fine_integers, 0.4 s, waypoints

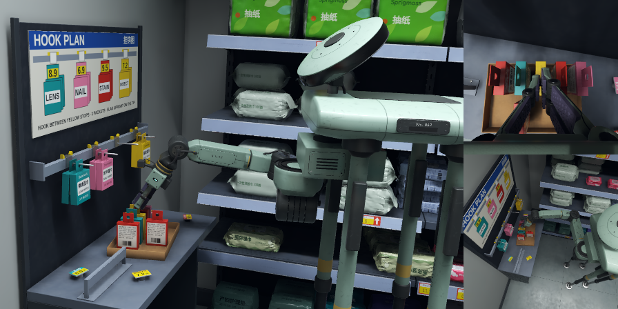R 723 -342 132, 53 -2 -85, -5 -100 0, 2. Base. Camera 394 1345 720, 1 -97 -23, -100 -2 5
72292,-34156,13206,30062,-757,8683,176,0,0,0

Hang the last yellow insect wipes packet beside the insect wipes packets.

71893,-34007,14005,30059,-760,8687,0,-1,-13,0
